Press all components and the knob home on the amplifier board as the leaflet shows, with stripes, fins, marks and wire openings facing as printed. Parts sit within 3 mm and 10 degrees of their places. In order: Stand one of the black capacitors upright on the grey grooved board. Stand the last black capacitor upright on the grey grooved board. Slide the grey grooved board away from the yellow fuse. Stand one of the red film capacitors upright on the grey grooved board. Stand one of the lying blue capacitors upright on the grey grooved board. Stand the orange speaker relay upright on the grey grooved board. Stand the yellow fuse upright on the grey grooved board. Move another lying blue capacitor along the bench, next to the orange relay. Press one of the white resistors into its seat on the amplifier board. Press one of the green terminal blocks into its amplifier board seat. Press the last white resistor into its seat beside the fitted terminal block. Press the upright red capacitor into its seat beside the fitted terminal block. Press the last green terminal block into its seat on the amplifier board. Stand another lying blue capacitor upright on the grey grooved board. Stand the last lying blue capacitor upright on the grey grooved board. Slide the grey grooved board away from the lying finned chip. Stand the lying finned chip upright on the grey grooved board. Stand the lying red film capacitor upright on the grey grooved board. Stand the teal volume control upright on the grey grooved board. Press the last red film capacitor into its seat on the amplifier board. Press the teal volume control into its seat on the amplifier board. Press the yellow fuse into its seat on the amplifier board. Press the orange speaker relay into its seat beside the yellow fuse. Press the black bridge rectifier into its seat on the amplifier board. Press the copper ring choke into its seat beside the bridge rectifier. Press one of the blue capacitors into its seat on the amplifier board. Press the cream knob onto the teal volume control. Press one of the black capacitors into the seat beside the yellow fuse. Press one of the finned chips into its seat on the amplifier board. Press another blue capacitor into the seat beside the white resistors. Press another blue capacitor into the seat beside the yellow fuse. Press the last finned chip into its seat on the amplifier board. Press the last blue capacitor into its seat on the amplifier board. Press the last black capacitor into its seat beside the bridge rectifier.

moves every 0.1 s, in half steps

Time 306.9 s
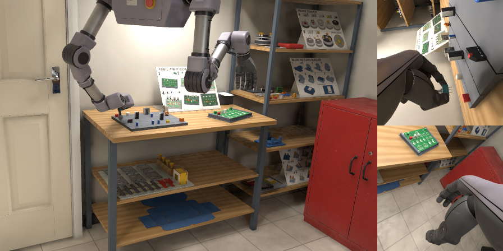C516 R565569674494598479550521584060t515509625i524584626m505584625r486585622l464584610e513554609 L417618744453547575423520439005t515469625i522441626m505456566r488458559l473462554e384542650

L500504500l500500501
L501522497502498496500
L502538496505496492500
L503544498
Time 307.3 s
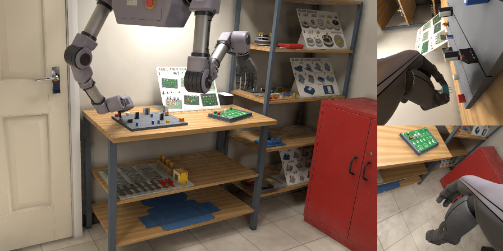C516 R565569674494598479550521584060t515509625i524584626m505584625r486585622l464584610e513554609 L417623743454547575425523439005t515469625i522441626m505456567r488459560l473462555e386543652

L502538499501500497500
L500530500
L500520500
L500512500
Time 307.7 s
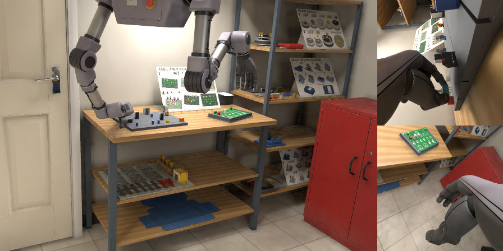C516 R565569674494598479550521584060t515509625i524584626m505584625r486585622l464584610e513554609 L417629743454547575425525439005t515469625i522441626m505456567r488459560l473462555e389546656

L500508500
L500506500
hold
L499504498
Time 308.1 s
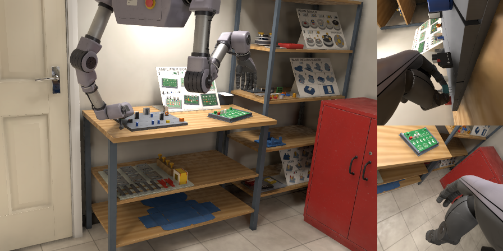C516 R565569674494598479550521584060t515509625i524584626m505584625r486585622l464584610e513554609 L417630743454547575425525439005t515469625i522441626m505456567r488459560l473462555e390547656

hold
L500502500
hold
hold
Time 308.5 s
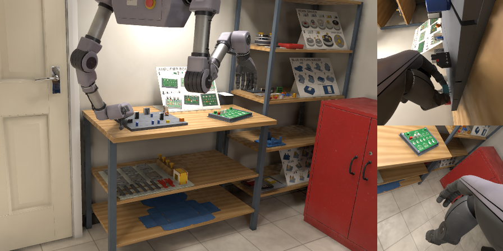C516 R565569674494598479550521584060t515509625i524584626m505584625r486585622l464584610e513554609 L417631743454547575425524439005t515469625i522441626m505456567r488459560l473462555e390547657

L500504500
L500506500
L500506500
L500506500
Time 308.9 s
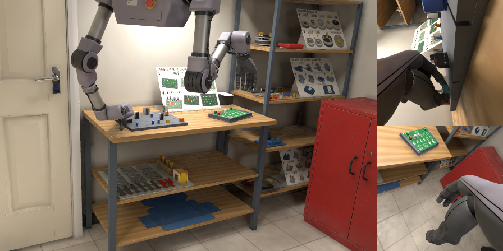C516 R565569674494598479550521584060t515509625i524584626m505584625r486585622l464584610e513554609 L417632743454547575425525439005t515469625i522441626m505456567r488459560l473462555e391547657

hold
Lt501496499i500504499
Lt501499500i500501500
Lt501500500i500499500
Lt500501500
Li500499500
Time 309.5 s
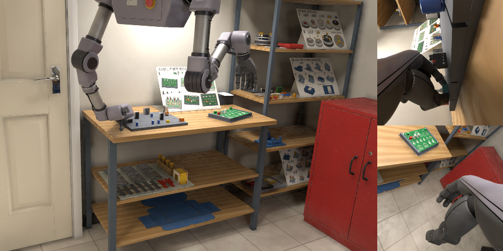C516 R565569674494598479550521584060t515509625i524584626m505584625r486585622l464584610e513554609 L417632743454547575425524439007t514470625i522439626m505456567r488459560l473462555e391547657

Lt501502500
Lt501504500i500497500
Lt501508500i500494500m500500502r500500502l500500501
Lt502509499i501493499m500500504r500501504l500501503
Li501496499m500500505r500501504l500501503
